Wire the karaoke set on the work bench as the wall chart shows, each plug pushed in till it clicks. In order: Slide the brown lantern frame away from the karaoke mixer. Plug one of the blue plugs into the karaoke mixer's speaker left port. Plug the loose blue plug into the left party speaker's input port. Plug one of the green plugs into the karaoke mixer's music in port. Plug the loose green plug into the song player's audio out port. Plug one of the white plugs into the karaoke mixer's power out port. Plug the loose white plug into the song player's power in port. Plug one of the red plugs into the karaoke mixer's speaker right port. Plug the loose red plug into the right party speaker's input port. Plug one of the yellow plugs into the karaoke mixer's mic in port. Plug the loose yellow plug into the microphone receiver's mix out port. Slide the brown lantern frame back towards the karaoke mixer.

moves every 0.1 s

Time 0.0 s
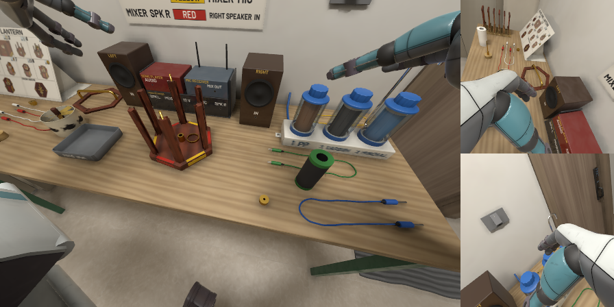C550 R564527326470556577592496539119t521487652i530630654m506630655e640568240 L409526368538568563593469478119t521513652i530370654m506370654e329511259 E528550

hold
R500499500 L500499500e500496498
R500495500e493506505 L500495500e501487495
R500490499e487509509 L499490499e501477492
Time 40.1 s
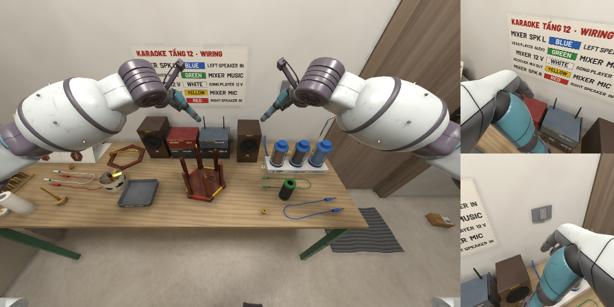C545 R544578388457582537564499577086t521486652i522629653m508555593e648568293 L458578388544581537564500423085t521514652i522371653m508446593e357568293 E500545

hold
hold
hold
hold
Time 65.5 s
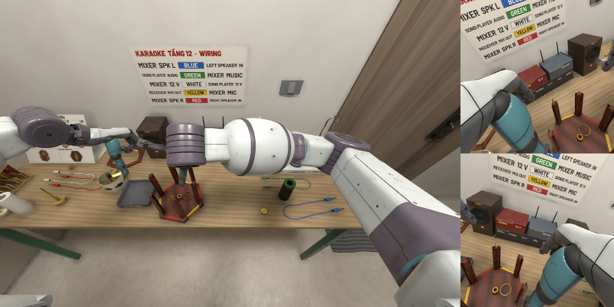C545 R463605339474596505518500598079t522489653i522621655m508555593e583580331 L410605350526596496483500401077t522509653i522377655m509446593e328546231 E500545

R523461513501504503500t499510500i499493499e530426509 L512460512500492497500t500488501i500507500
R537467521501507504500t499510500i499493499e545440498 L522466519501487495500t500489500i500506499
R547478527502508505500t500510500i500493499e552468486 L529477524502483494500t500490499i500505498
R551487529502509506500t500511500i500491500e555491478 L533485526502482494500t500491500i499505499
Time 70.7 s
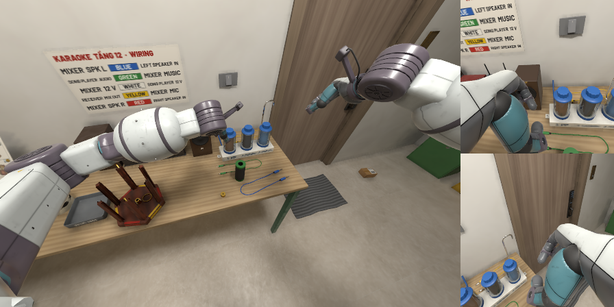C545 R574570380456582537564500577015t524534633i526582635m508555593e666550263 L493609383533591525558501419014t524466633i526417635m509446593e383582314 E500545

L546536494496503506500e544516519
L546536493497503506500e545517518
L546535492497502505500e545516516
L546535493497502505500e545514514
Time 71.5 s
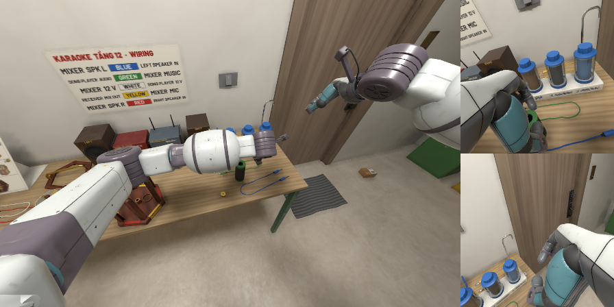C545 R574571380456582537564500577015t524534633i526582635m508555593e666550263 L530638377520597513552501414014t524466633i526417635m509446593e421594326 E500545

L546536493497503505500e549512504
L546535493497503505500e550512502
L545535494497503505500e550511499
L542537496497503504500e547512496
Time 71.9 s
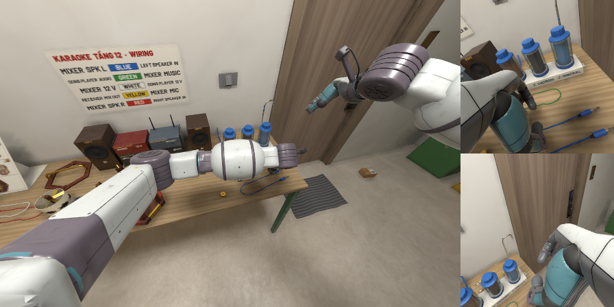C545 R574570380456582537564500577015t524534633i526582635m508555593e666550263 L548653375513599508548501412014t524466633i526417635m509446593e441599326 E500545

L538539498498503503500e543512494
L533541501499502502500e537513492
L527540504500502501500e532512491
L519534506e523510492
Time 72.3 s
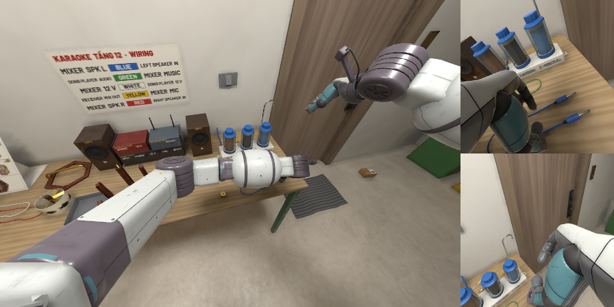C545 R574570380456582537564500577015t524534633i526582635m508555593e665550263 L562669375509600504545500411014t524466633i526417635m509446593e457603324 E500545

L512526505
L506514503500501499500
hold
hold
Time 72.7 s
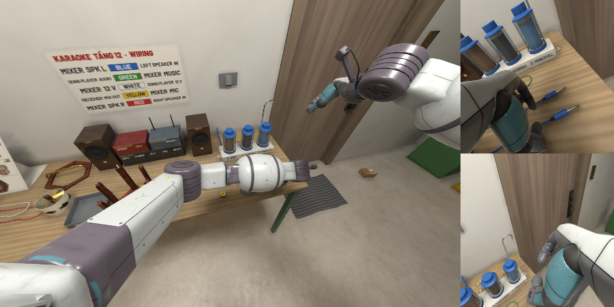C545 R574570380456582537564500577015t524534633i526582635m508555593e666550263 L565676376509600504544500410014t524466633i526417635m509446593e462605322 E500545

hold
L499501500
hold
hold
L500500501
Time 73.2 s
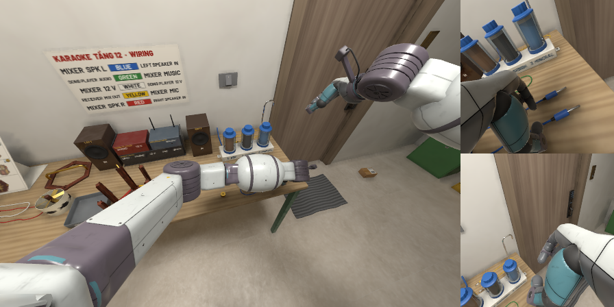C545 R574570380456582537564500577015t524534633i526582635m508555593e666550263 L565676376509599504544500410014t524466633i526417635m509446593e461606322 E500545

hold
hold
hold
L508506504
L517512509
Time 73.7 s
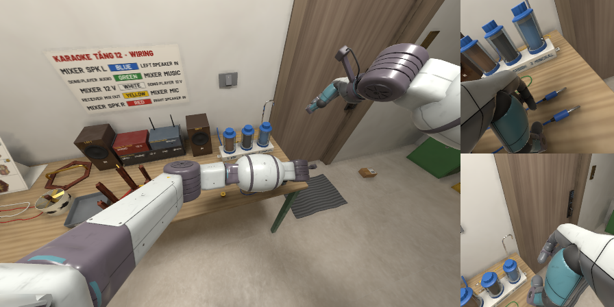C545 R574570380456582537564500577015t524534633i526582635m508555593e666550263 L566677377510599504544500410014t524466633i526417635m509446593e462606322 E500545

L521520511
L519522510501501500500
L512522506
L505517502e510503496
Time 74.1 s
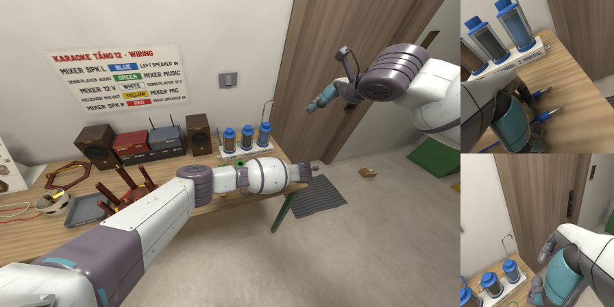C545 R574571380456582537564500577015t524534633i526582635m508555593e665550263 L573685381509600504543500410014t524466633i526418635m509446593e472608318 E500545

L500510500501500500500
hold
Li500499501
Lt500501501
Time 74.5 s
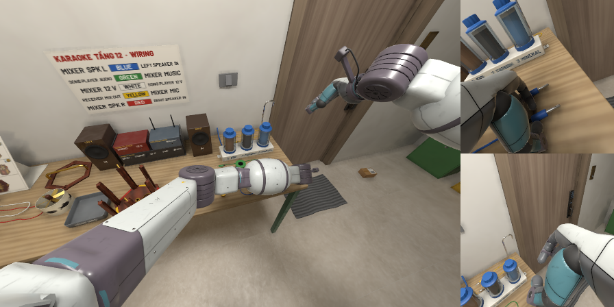C545 R574570380456582537564500577015t524534633i526582635m508555593e666550263 L573686382509599505543501410014t524466632i526418634m509446593e473608319 E500545

hold
L499504500t500497501i500502501
L500501500t500496501i500504501
L500500500
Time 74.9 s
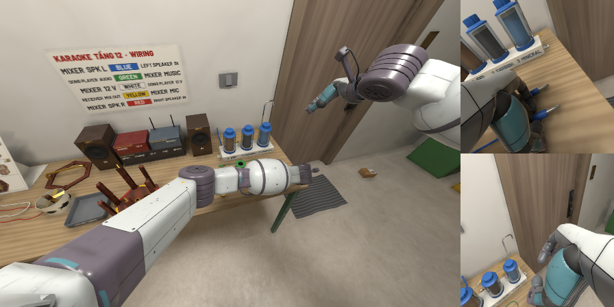C545 R574571380456582537564500577015t524534633i526582635m508555593e666550263 L573686381509599505543501410011t524464633i526420635m509446593e473608319 E500545

Li501504501
Lt500498500i501504500
Li501505500
Lt500498500i500505500
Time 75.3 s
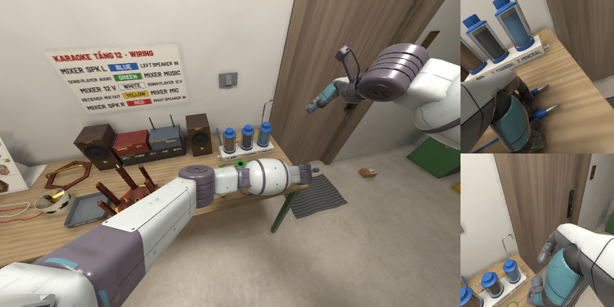C545 R574570380456582537564500577015t524534633i526582635m508555593e666550263 L573686381509599505543501410005t525461633i527425635m509446593e473608318 E500545

Lt500497500i500504500
Lt499497500i500504500
Lt500498499i500502499m500500499
Lt501493496i502507496m500500497
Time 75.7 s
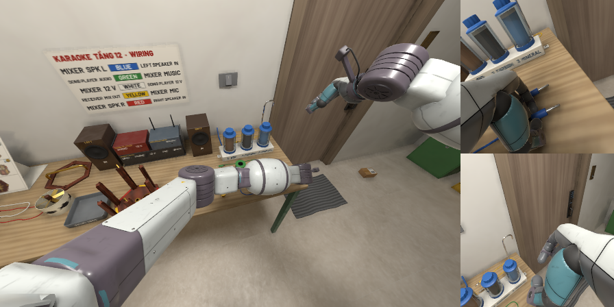C545 R574570380456582537564500577015t524534633i526582635m508555593e666550263 L573686381509599505543501410002t524459633i527428635m509446593e473608318 E500545

Lt502487494i503512493m500501496
Lt502486494i503513493m500500496
Lt502485494i502514493m500500496
Lm500500496
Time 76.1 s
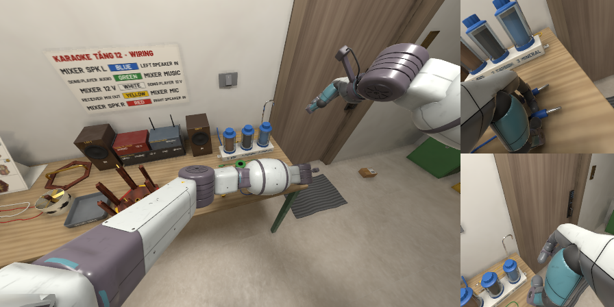C545 R574570380456582537564500577015t524534633i526582635m508555593e666550263 L573686381509599505543501410000t524457632i529430634m509446588e473608318 E500545

Lm500500496
L500500499m500500496
hold
Lm500500496
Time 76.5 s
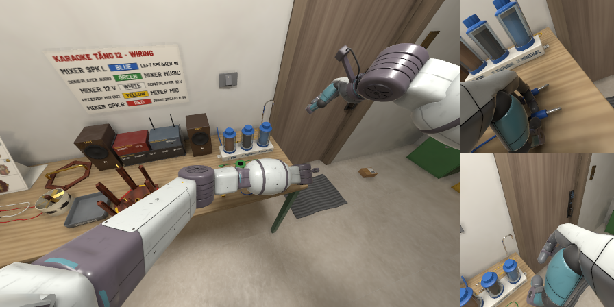C545 R574570380456582537564500577015t524534633i526582635m508555593e666550263 L573686381509599505543501410000t523457633i529430635m509446583e473608318 E500545

hold
hold
R510500496 L500488500m500499498
R521500491 L500475500
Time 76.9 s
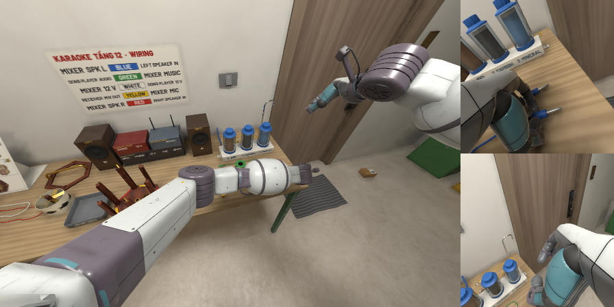C545 R575570379456582537564500577015t524534633i526582635m508555593e666550261 L573685380509599505543501410000t523457633i529430635m509446580e473607318 E500545

R534499485 L500461501e494484511
R542500482 L501455500499500501500e496480513
R548500480 L502447500499500502500e498476514
R549501480 L502443500498500503500t504485493m500499500e499475514
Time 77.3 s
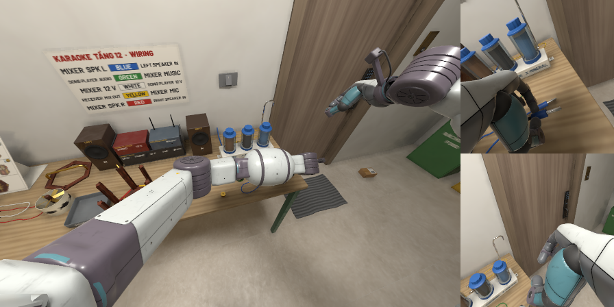C545 R591570373456582537564500577015t524534633i526582635m508555593e671546244 L573667381508600505543501410000t523457633i529430635m509445579e470600324 E500545

R550500480 L501441501498500503500e501473514
R549500480 L501440501498500503500e501463517
R549500480 L500440501498500503500e502452519
R549500480499500501500 L501438502e502442520
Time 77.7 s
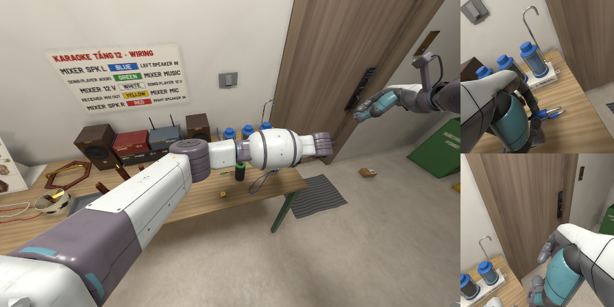C545 R611570365456582537564499577015t524534633i526582635m508555593e673540223 L573643381505600503543501410000t524457633i529430635m509444579e470586330 E500545

R550500479 L501439503e502446517
R550500480 L502440504499499500500e501445515
R548500481 L502441506500499499500e500450512
R544499482 L502439509501499497500e498445510
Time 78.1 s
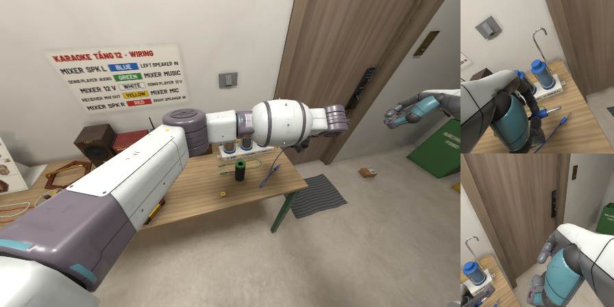C545 R631570357455582536564501577015t524534633i526582635m508555593e672535206 L574619382505600503544501410000t524457633i529430635m509444579e470565336 E500545

R535500485 L502441511502498494500e495451507
R525500490 L503441513504498492500e492448506
R512500495 L503444515505497490500e491458504
L503444517506497489500e489465503
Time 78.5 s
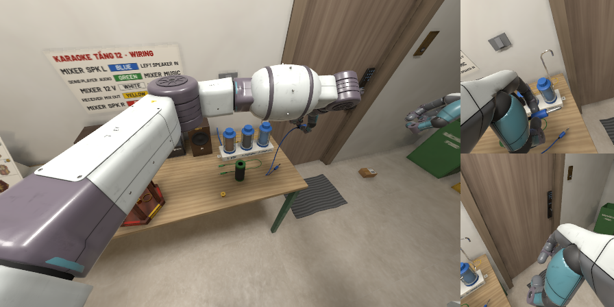C545 R642570353455582536564501577015t524534633i526582635m508555593e671533198 L575596388515598509547501412000t524457633i529430635m509444579e467545339 E500545

L504445519507497487500e488464501
L505446520508497486500e488466500
R500500500 L505445520508497486500e488474499
L505447519508497486500e489473499
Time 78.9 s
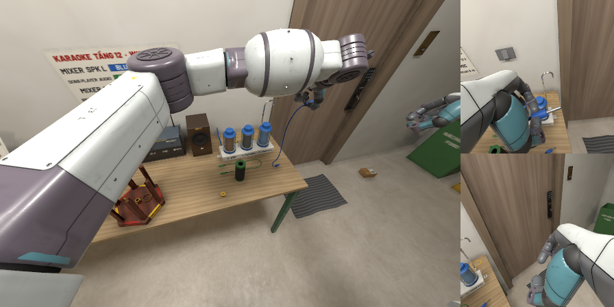C545 R642570353456582536564501577015t524534633i526582635m508555593e671533198 L578573395532593520551501414000t524457633i529430635m509444579e462533339 E500545

L504447518507497486500t505485493e490467497
L504446517507497488500e492470496
L503446513505498491500e497477496
L502450508504498494500e500481497
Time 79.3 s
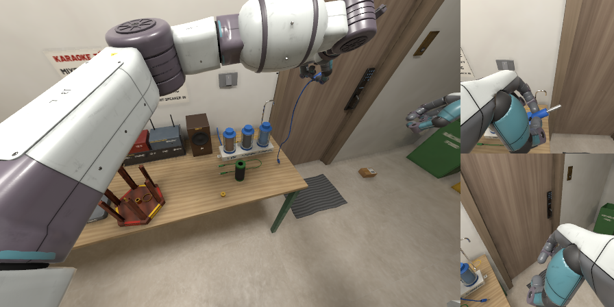C545 R642570353456582536564501577015t524534633i526582635m508555593e671533198 L580551403545584529554500416000t525457633i529430635m509444579e460521338 E500545

L500450505502499496500e500478496
L496450501e498476494
L485452498501500498500e488477495
L473457496502499498500e476481496
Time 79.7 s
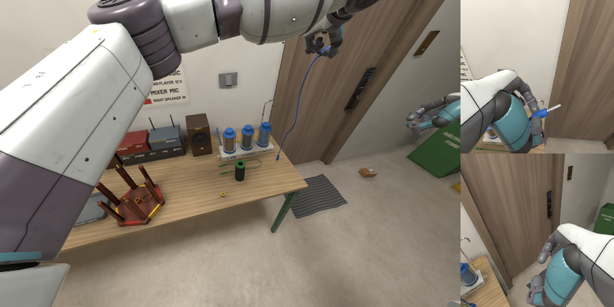C545 R642570353456582536564501577015t524534633i526582635m508555593e670533198 L578531403548582531555500416000t525457633i529430635m509444579e458512336 E500545

L458466496502498497500e461487499
L449473494503498497500e451492499
L444478494503499496500e445496498
L444478493502499496500e444497494
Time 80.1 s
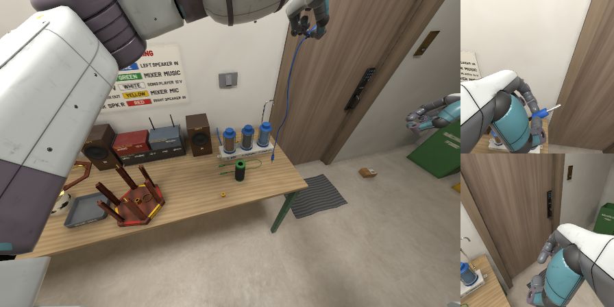C545 R642570352456582536564501577015t524534633i526582635m508555593e671533198 L560519400551578536557501418000t525457633i529430635m509444579e440508335 E500545

L444478493502499497500e446497492
L445479492502498497500e447499490
L445480492502498497500e448500489
L444479493502498497500e448500486
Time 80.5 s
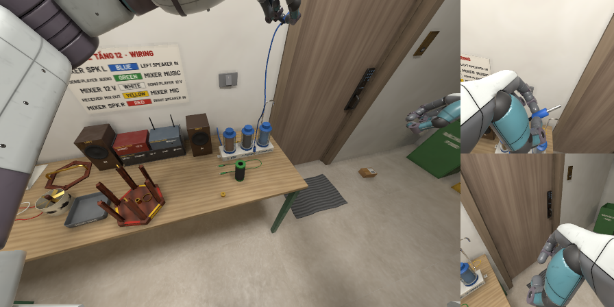C545 R642570353456582536564501577015t524534633i526582635m508555593e671533198 L538510398554574540559501419000t525457633i529430635m509444579e418507331 E500545

L443480494502499497500e449502484
L443480493502499497500e450503482
L444480492502499496500e452503480
L444481492502498496500e456510482
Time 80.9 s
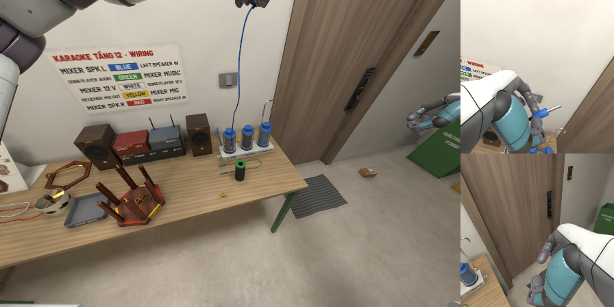C545 R642570352456582536564501577015t524534633i526582635m508555593e671533198 L515502394557570544560501420000t525457633i529430635m509444579e398508324 E500545

L445479493502498497500
L445480494502498497500
L445479494502499497500
L444479493502499497500e459506473
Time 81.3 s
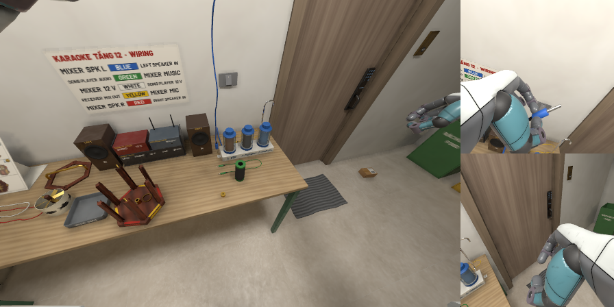C545 R642570352456582536564501577015t524534633i526582635m508555593e671533198 L493493392559565547562500422000t526457633i529430635m509444579e381513315 E500545

L444479492502498496500e461505471
L444479492502498496500e463506470
L446479492503499497500e466507470
L449482493502499497500e469507472
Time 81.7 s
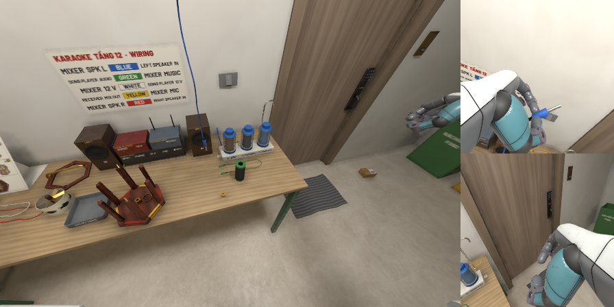C545 R642570353456582536564501577015t524534633i526582635m508555593e671533198 L471485389562560551564500423000t526457633i529430635m509444579e366516304 E500545

L459486495501499497500e476506477
L470490497501499498500
L485493498
L496499500
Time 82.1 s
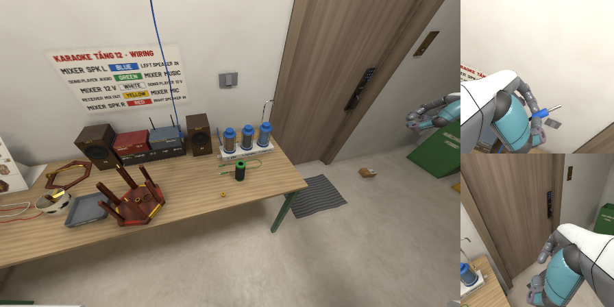C545 R642570353456582536564501577015t524534633i526582635m508555593e671533198 L458480387563557553564500423000t526457633i529430635m509444579e359517296 E500545

hold
hold
hold
hold
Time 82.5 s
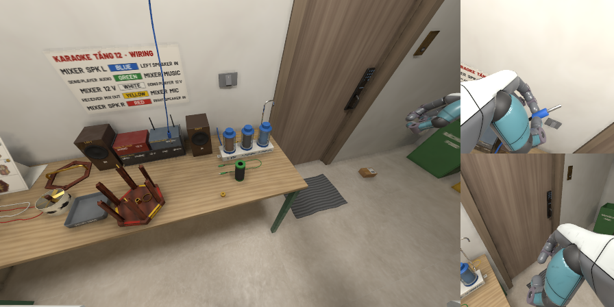C545 R642571353456582536564501577015t524534633i526582635m508555593e671533198 L458480387563558553564500424000t526457633i529430635m509444579e358517296 E500545

hold
hold
hold
hold
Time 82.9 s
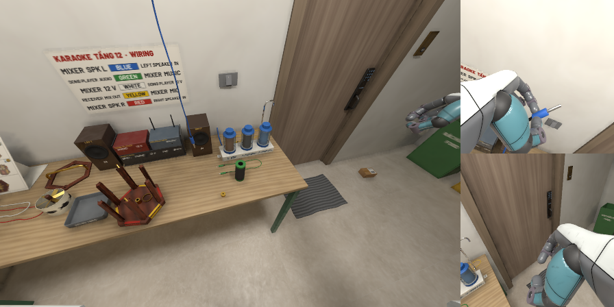C545 R642570353456582536564501577015t524534633i526582635m508555593e671533198 L458480387563558553565500424000t526457633i529430635m509444579e359517296 E500545

hold
hold
hold
hold
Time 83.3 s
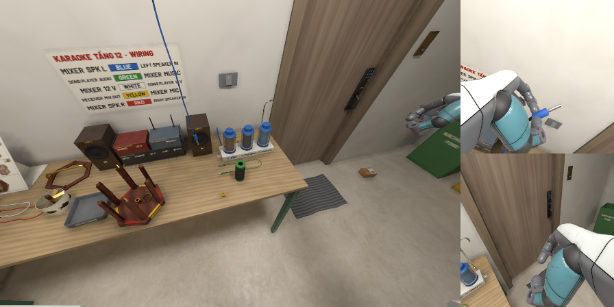C545 R642570353456582536564501577015t524534633i526582635m508555593e671533198 L458480387563558553565500424000t526457633i529430635m509444579e359517296 E500545

hold
hold
hold
hold
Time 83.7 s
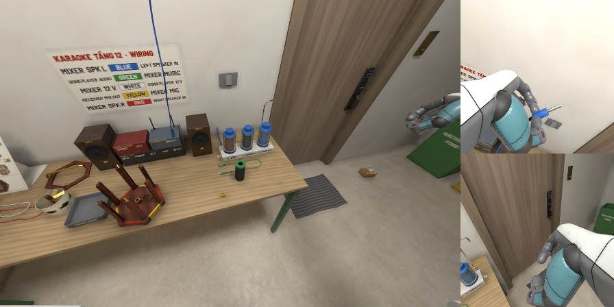C545 R642570353456582536564501577015t524534633i526582635m508555593e671533198 L458480387563558553565500424000t526457633i529430635m509444579e359517296 E500545

hold
hold
hold
hold
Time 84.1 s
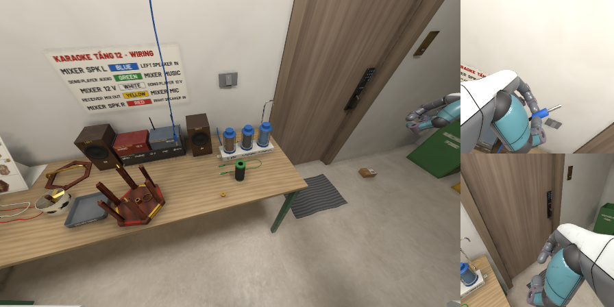C545 R642570353456582536564501577015t524534633i526582635m508555593e671533198 L458480387563558553565500424000t526457633i529430635m509444579e359517296 E500545

hold
hold
hold
hold
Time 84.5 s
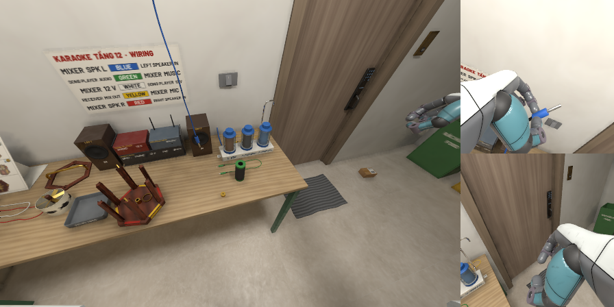C545 R642570353456582536564501577015t524534633i526582635m508555593e671533198 L458480387563558553565500424000t526457633i529430635m509444579e359517296 E500545

hold
hold
hold
Lt505485492i501513493
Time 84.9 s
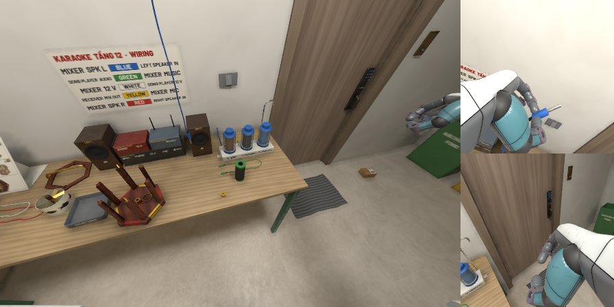C545 R642570353456582536564501577015t524534633i526582635m508555593e671533198 L458480387563558553565500424000t526457633i529430635m509444579e359517296 E500545

hold
hold
hold
hold
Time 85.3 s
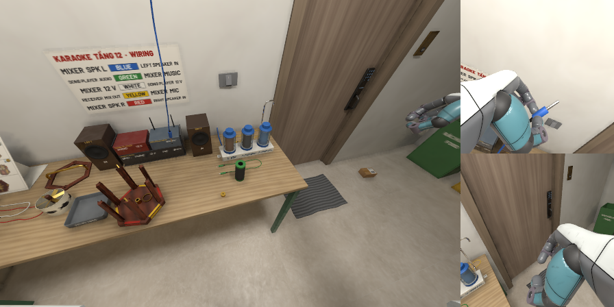C545 R642570353456582536564501577015t524534633i526582635m508555593e671533198 L458480387563558553565500424000t528457632i527430635m509444579e359517296 E500545

Lt501485493
hold
R492501503
R481502507
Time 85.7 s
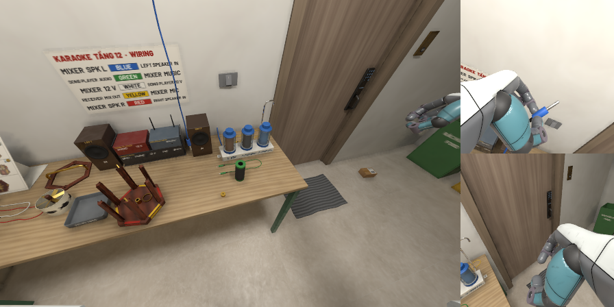C545 R641571353456582536564501577015t524534633i526582635m508555593e671533199 L458480387563558553565500424000t527457632i527429635m509444579e358517296 E500545

R466503512
R455503516
R448503520
R446504521
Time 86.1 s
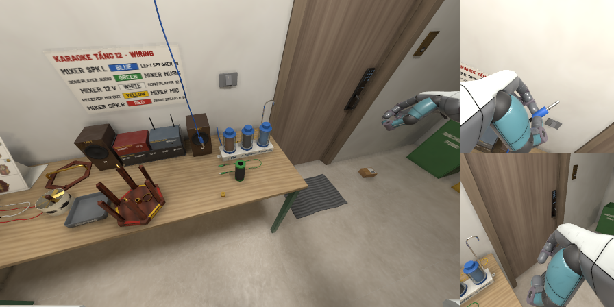C545 R625572359456582536564501577015t524534633i526582635m508555593e673536210 L458480387562558553565500424000t527457632i527429635m509444579e359517296 E500545

R445504520
R445504519
R445504519501500500500
R446504520
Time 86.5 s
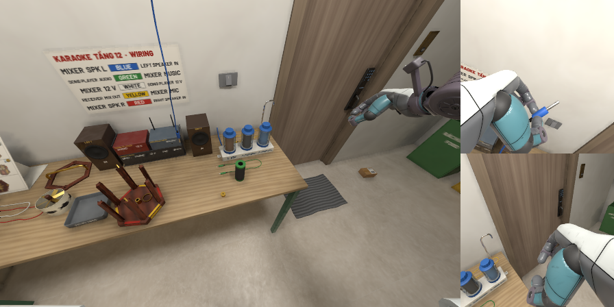C545 R603573367455582537564501577015t524534633i526582635m508555593e673542229 L458480387562558553565500424000t527457632i527429635m509444579e359517296 E500545

R445505520
R446504520e489516559
R446504520e485514560 Lt501486494
R446503520500500499500e482514561
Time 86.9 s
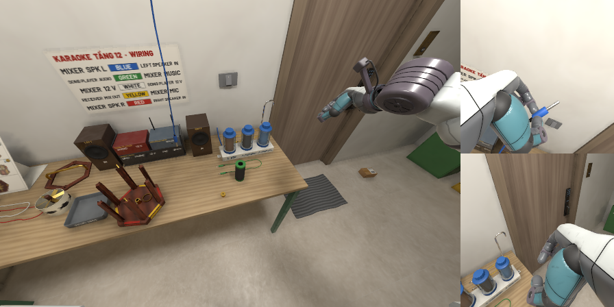C545 R581575374455582537564500577015t524534633i526582635m508555593e669549252 L458480387562558553565500424000t527457632i527429635m509444579e359517296 E500545

R445504520e478515562
R445505520e474515561
R446505520e471514558
R448503519e470511553
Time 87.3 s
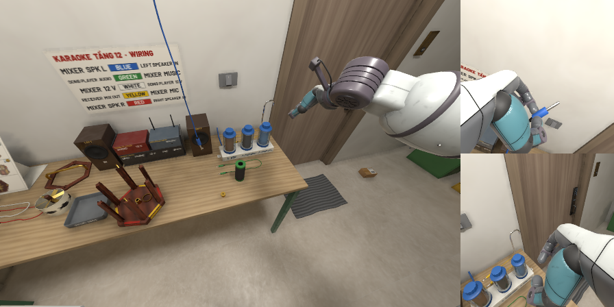C545 R559576383456582537564500577015t524534633i526582635m508555593e659555277 L458480387562558553565500424000t527457632i527429635m509444579e359517296 E500545

R457504515
R467502511
R481501506 L500499499
R492501502
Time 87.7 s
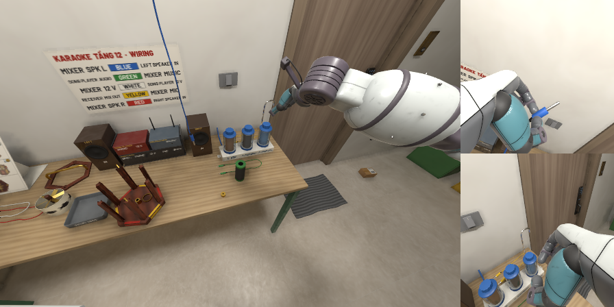C545 R544578387456582536564500577015t524534633i526582635m508555593e650558291 L458480387563558553565500424000t527457632i527429635m509444579e359517296 E500545

hold
hold
hold
hold
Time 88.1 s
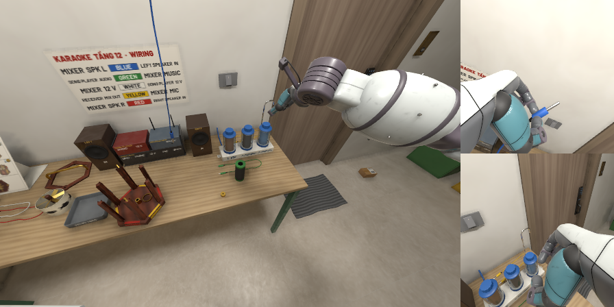C545 R544578388456582537564500577015t524534633i526582635m508555593e649558291 L458480387563558553565500424000t527457632i527429635m509444579e358517296 E500545

Le498494496
Le495486489
Le494481485
Le494479483
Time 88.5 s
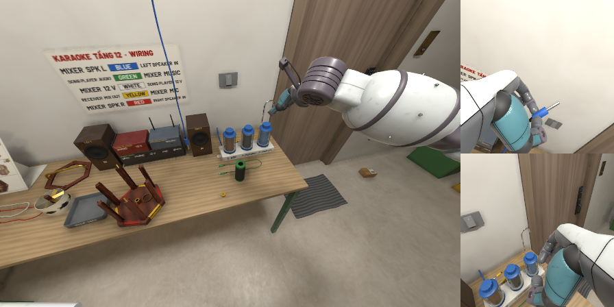C545 R544577387456582537564500577015t524534633i526582635m508555593e650558291 L458480387563558553565500424000t527457632i527429635m509444579e357513292 E500545

Le495480484
Le495481484
R500500501 Lt500486494i503514492e496480484
Le497480484
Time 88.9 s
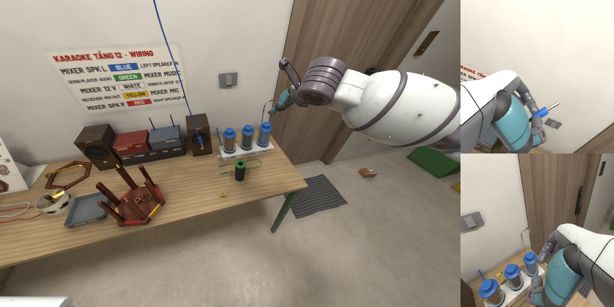C545 R544578387456582537564500577015t524534633i526582635m508555593e650558291 L458480387563558553565500424000t526457632i528429635m509444579e355505286 E500545

Le498481485
L500498499e499479484
Le499480484
Le500481485
